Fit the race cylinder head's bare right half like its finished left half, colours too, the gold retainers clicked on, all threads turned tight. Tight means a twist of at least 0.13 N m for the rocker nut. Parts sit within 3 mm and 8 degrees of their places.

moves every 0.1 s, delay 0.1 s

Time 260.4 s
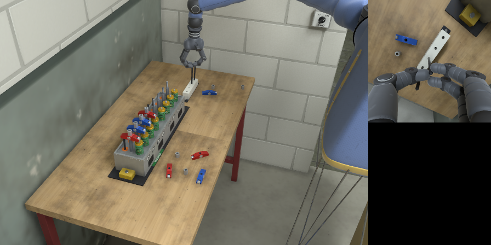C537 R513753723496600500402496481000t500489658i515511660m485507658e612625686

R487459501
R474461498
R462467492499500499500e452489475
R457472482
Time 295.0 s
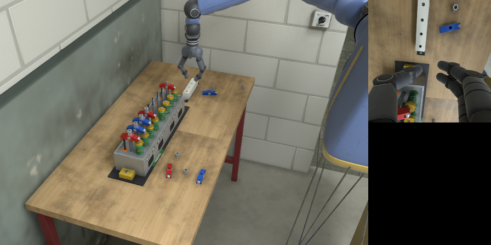C537 R511749689500600500596500472033t500472676i515527678m485527678e615625687

R527519522501545500500
R528521522501544500500
R529524523500543500500
R529526523500540500500e519519506
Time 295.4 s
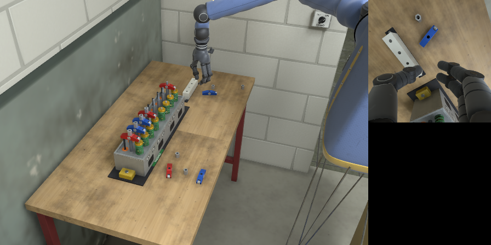C537 R523759698500600500558500419033t500472676i515527678m485527678e626634691

R528526522500535500500e516516505
R521520516500524500500
R513512510500514500500
R506505503500507500500
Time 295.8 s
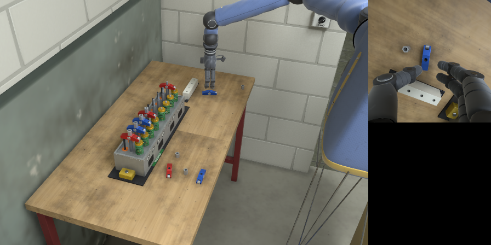C537 R536772709500600500503500400033t500472676i515527678m485527678e634641693

hold
hold
R501498499
hold
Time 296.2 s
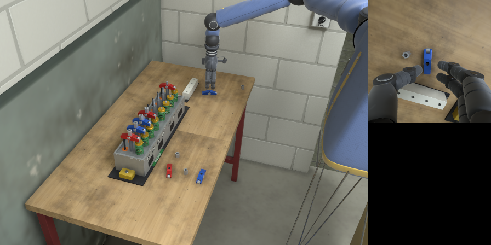C537 R537774710500600500497500400033t500472676i515527678m485527678e635641693

hold
R501506500501499500500
R501514502
R501521502
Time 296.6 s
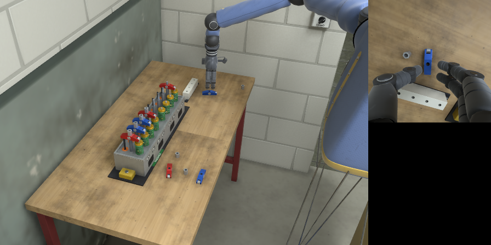C537 R537775710500600500497500400033t500472676i515527678m485527678e635642693

R501522502500499500500
R501519500
R500512498
R501505498
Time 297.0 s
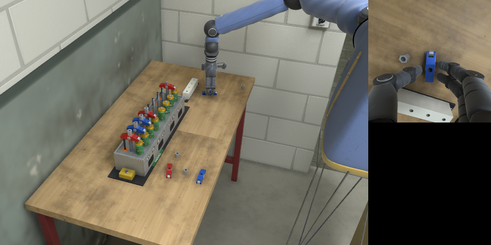C537 R537785712500600500498500400033t500472676i515527678m485527678e632647692

hold
hold
Rt500504500i500496500m500496500
Rt500511500i500488500m500488500
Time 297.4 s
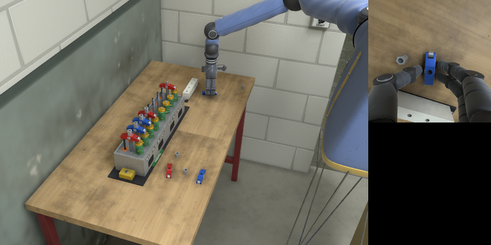C537 R538787712500600500498500400033t500472676i515527678m485527678e632648692

Rt500511500i500488500
Rt500502499i500498499m500498499
Rt500504498i500498498m500498498
Rt500508496i500495497m500495497
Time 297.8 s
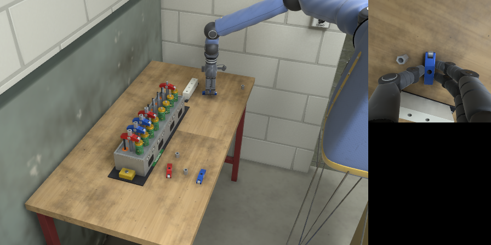C537 R537787712500600500498500400019t500478677i515520679m485520679e632648692

hold
Rt500508497i500493498m500494498
hold
hold
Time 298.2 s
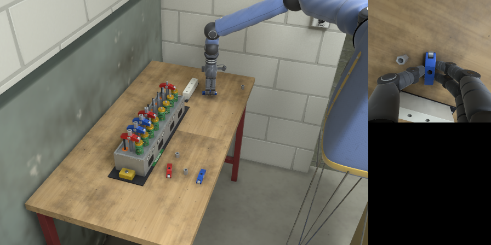C537 R537787712500600500498500400018t500479676i515520677m485520677e632648692

R500488498i500494498
R498477496500501500500
R492466490500502500500
R485460481500503499500e490485499
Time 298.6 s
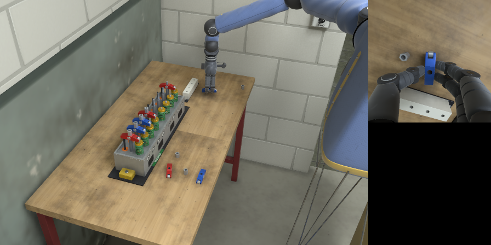C537 R537781711500600500497500400018t500479676i515520677m485520677e633646692

R477457475500503500500e482484498
R474460471500504499500
R472462469500504499500
R472465468500504499500
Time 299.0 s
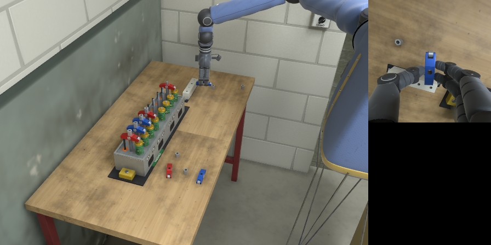C537 R528766702500600500493500400018t500479676i515520677m485520677e629639692

R471468468500505500500e471486491
R470469467500506500500e467478489
R470469466500505500500
R469470465500505500500
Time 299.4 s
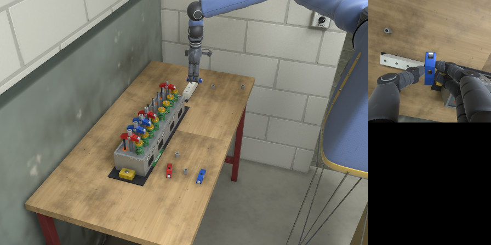C537 R515752689500600501485501401018t500479676i515520677m485520677e618631689

R469472465499506500500
R469474465499506499500e460466479
R468476464500505499500e457457475
R465473462500505500500e459466474
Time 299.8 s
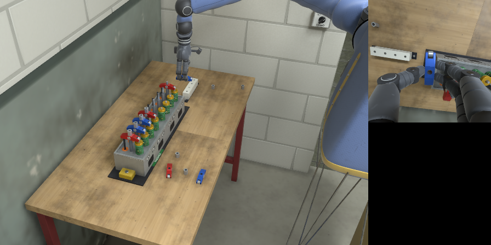C537 R499740673500600500476500403018t500479676i515520677m485520677e605623683

R467478462500504500500e464485476
R467482463500504500500e465495476
R467489464500504500500e464502475
R469497466500503500500e466505475
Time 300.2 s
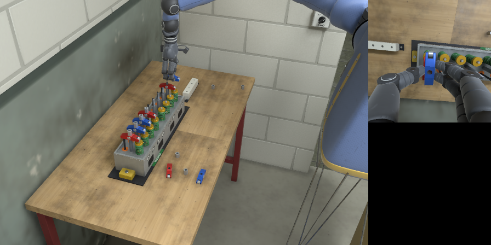C537 R483731657500600500470500405018t500479676i515520677m485520677e589613673

R479507476
R490512486500501501500
R498507495500501501500
hold
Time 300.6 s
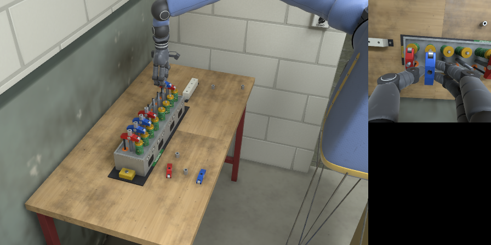C537 R475735649500600500467500406018t500479676i515520677m485520677e578615665

hold
hold
R500501498
R500505499
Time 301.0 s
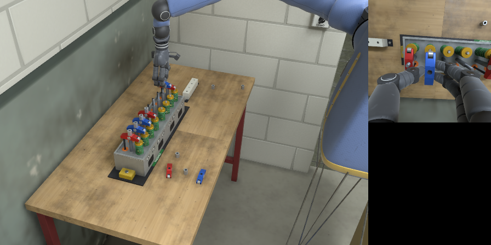C537 R475735649500600500467500406018t500479676i515520677m485520677e578616665

R501506499
R501505499
R501504499
R501503498
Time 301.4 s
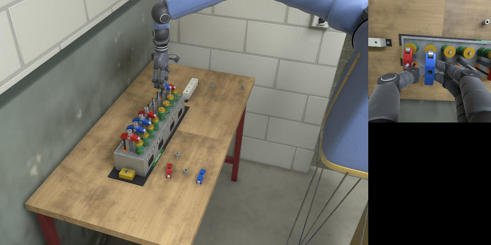C537 R475739649500600500467500406018t500479676i515520677m485520677e578617665

R501501498
hold
hold
R501502499
R501506499
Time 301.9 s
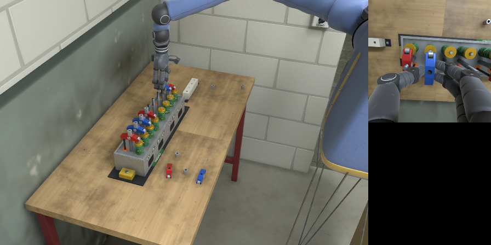C537 R475740649500600500467500406018t500479676i515520677m485520677e578618665

R501508498
R501508498
R501508498
R501507498
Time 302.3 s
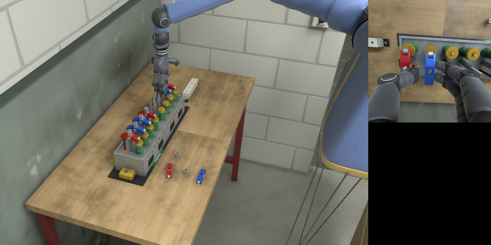C537 R475744649500600500467500406018t500479676i515520677m485520677e577621665

R501505498
R501502499500501500500t500506499i500495499m500495499
R501500498t500502500i500498500m500498500
R500500497500500500500t500499500i500501500m500501500
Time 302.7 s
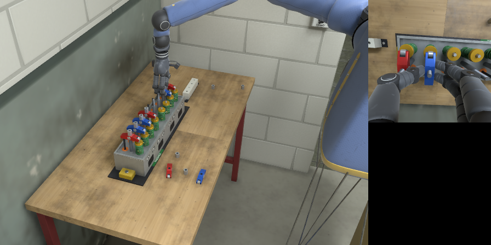C537 R475747649500600500467500406017t500479676i515519677m485520677e577623665

Rt500498500i500502500m500503500
Ri500503500
Rt500499499i500502500
hold
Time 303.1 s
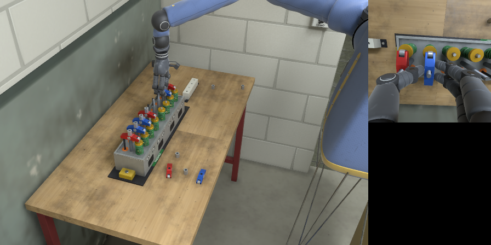C537 R475747648500600500467500406022t500477676i515521678m485522678e576623664

R501496499t500497499i500503500m500503500
R501487499
R502477496500499500500t500498500i500503500m500503500e500489499
R507472485500496500500t500498501i500502500m500502500e502483500
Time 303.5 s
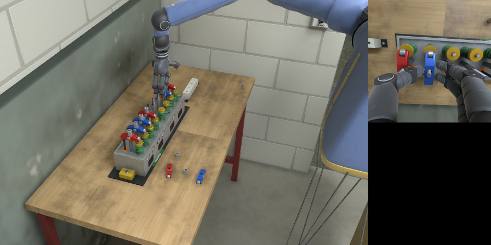C537 R475745649500600500467500406027t500474675i515524678m485524678e577622665

R513473471500491500500t500498501i500502500
R518484459500487500500m500501500
R522499451500484499500
R523508449500481499500
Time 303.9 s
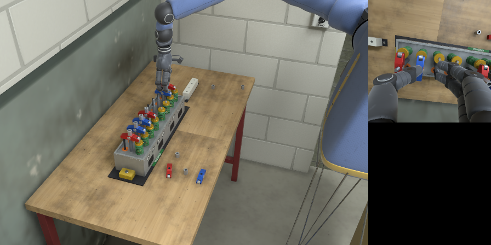C537 R478736640499600500476500403031t500473676i515526678m485526678e579615666

R522512450500479500500
R522514451500478500500e492503493
R522515450499477499500e489502491
R521515449499475500500
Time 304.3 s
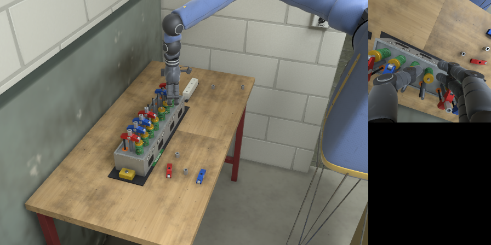C537 R489741616500600501509501400032t500472676i515527678m485526678e578615664

R522517450500475500500
R522519451500475500500
R521518452499475500500
R521519453499475500500e482508483
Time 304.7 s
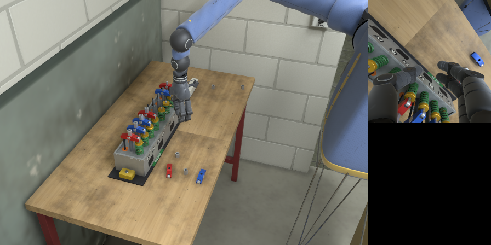C537 R497749595500600501545501411032t500472676i515527678m485526678e571617659

R521519452500475500500
R521519451500476500500
R522522452499478499500
R521521453499479500500
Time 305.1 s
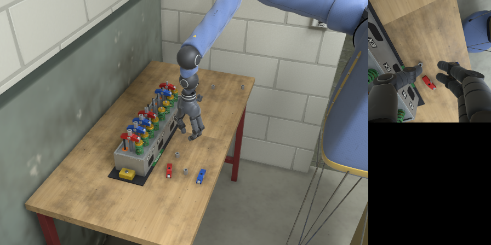C537 R506758574500600501575501434032t500472676i515527678m485526678e562621650

R521521454500480500500e479514474
R520522454500483500500e479515471
R518521457500486500500
R515518468499490500500
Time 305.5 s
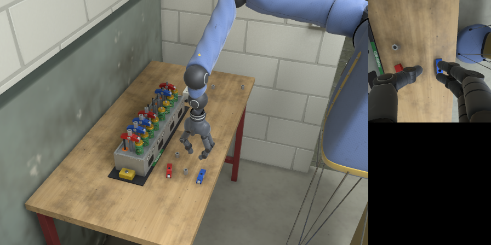C537 R514768554500600501591500458032t500472676i515527678m485526678e552627638

R509511479499494500500
R506507490500497500500
R502501496
hold
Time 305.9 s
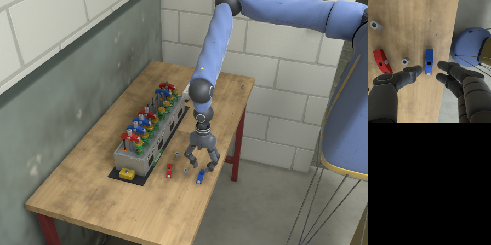C537 R519774544500600501595500469032t500472676i515527678m485526678e548632631

hold
R500499499
hold
R499500499
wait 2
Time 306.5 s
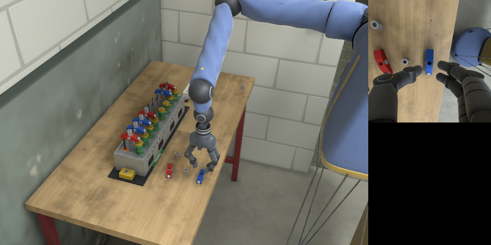C537 R518774544500600500595500469032t500472676i515527678m485526678e548632631

hold
R501506500
R501515500500499500500
R501522500
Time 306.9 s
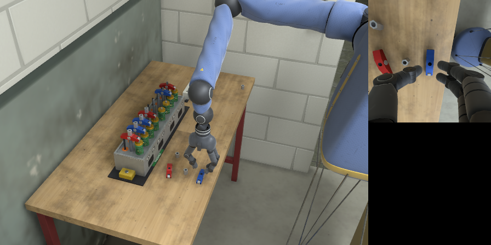C537 R518777545500600500595500469032t500472676i515527678m485526678e548633631

R501523500e500517498
R501518500e501512499
R501512499e501509500
R501506499e501506501
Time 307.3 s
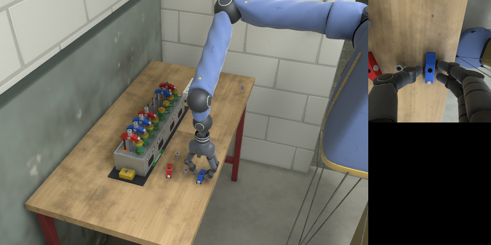C537 R518786545500600500595500470032t500472676i515527678m485526678e547639630

R502502499e501504502
Re501500502
Rt500503500i500496500m500497500
Rt500511500i500488500m500489500
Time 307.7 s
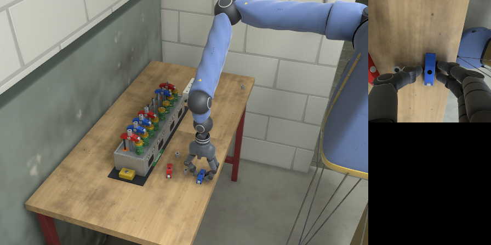C537 R518787545500600500595500470032t500472676i515527678m485526678e547641630

hold
Rt500501500i500499500m500499500
Rt500503498i500498498m500499499
Rt500507496i500496497m500496497
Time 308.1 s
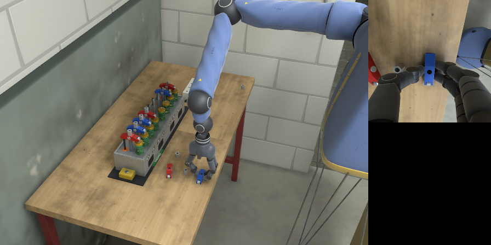C537 R518787545500600500595500469020t500478677i515520679m485521678e547641630

Rt500509497i500494498m500494498
Ri500494498m500494498
hold
Ri500493498m500493498
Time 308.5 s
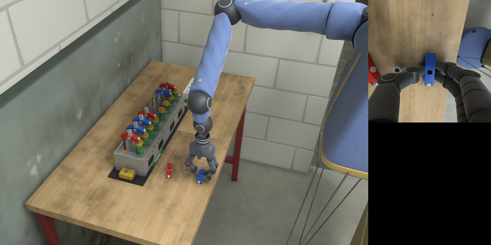C537 R518787545500600500595500469018t500480676i515520677m485520677e547641630

hold
Rt500508497
hold
R499493500500499500500
R498484502500498500500
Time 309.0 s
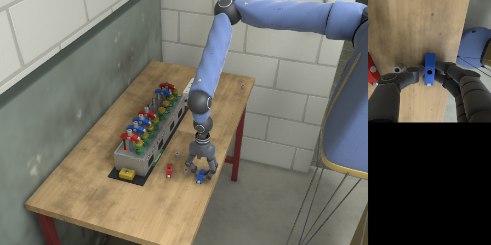C537 R518787545500600500595500469017t500480676i515519678m485520677e547641630

R494475511500495500500
R487468524500490500500
R481467533500486500500e513467521
R478468538500482500500e514465521
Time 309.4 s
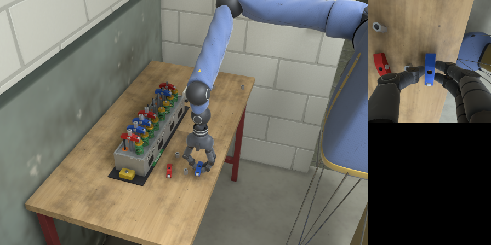C537 R515778551500600500597500478017t500480676i515520678m485520677e550633635

R477470539500480500500e515467519
R476470541500478500500e516469519
R477471541500476500500e514471515
R476471542500475500500e513470512
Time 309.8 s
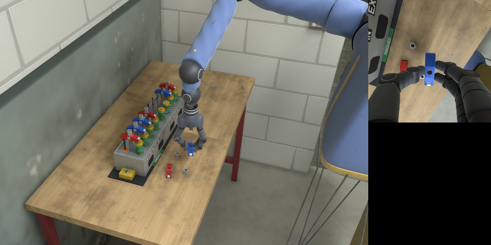C537 R506765569500600500600500507017t500480676i515520678m485520677e556618643

R477475542500475500500e512475510
R476474543501474501500e513479510
R475474543501474501500e514490514
R476475542500474500500e513494513
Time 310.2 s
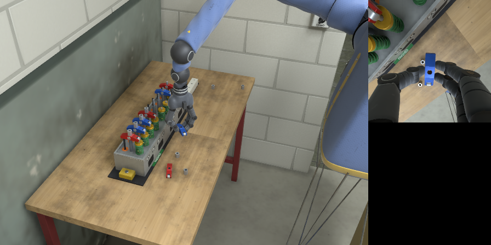C537 R495754588500600500590500544017t500480676i515520678m485520677e562606648

R476475543500475500500e511496511
R475476544501475501500e509497509
R476477543501477501500e506496506
R475478543501478501500e504502506
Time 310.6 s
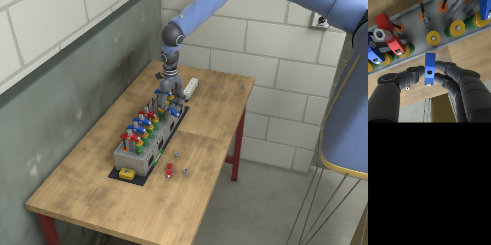C537 R485743608500600500567500574017t500480676i515520678m485520677e568603653

R476481543500480500500e502504503
R476484543500483500500e498502498
R479488536501487501500e496508498
R486496525501492501500e496514499
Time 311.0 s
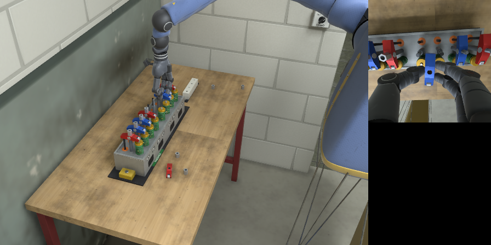C537 R475736625501600499544500590017t500480676i515520678m485520677e570602655

R493502513501496500500e495514498
R498500504e496507497
Re497503498
hold
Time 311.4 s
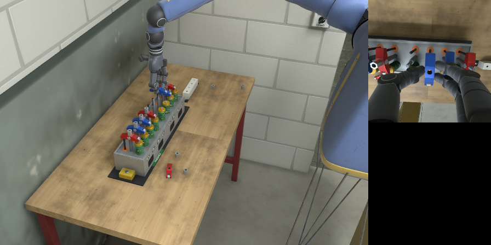C537 R470735636501600500534500594017t500480676i515520678m485520677e569605655

hold
R501502498501499501500
R501505498502499501500
R501506498
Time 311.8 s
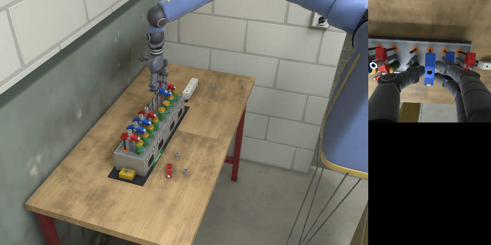C537 R470736635500600501534500594017t500480676i515520678m485520677e569605655

R501505498
R501504498
R501503498
R501501499
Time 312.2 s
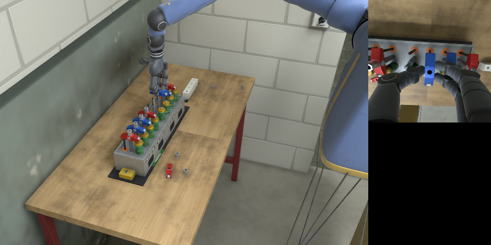C537 R470739635500600502533498594017t500480676i515520678m485520677e569607655

hold
hold
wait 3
R502497498
hold
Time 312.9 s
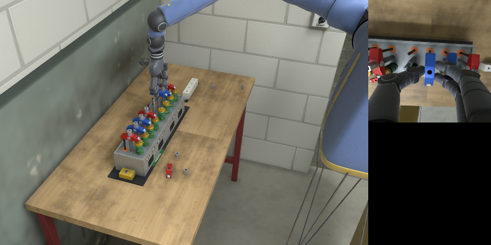C537 R470740635500600502533498594017t500480676i515520678m485520677e568607655

hold
hold
R501502498
R501506498
R501508499
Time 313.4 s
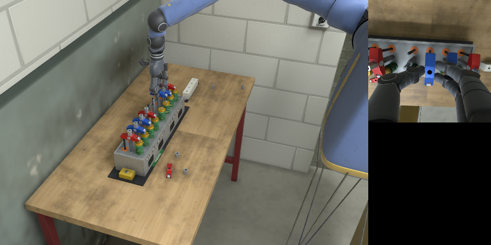C537 R470741635500600502533498594017t500480676i515520678m485520677e569608655

R501508499
R501508499
R501508498
R501505498
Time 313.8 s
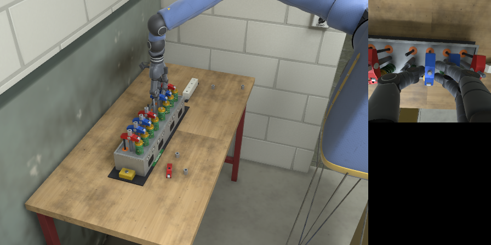C537 R470745635500600502533498594017t500480676i515520678m485520677e568610655

R501503499t500506498i500495499m500495499
Rt500502500i500498500m500498500
Rt500499500i500501500m500501500
Rt500498500i500502500m500502500
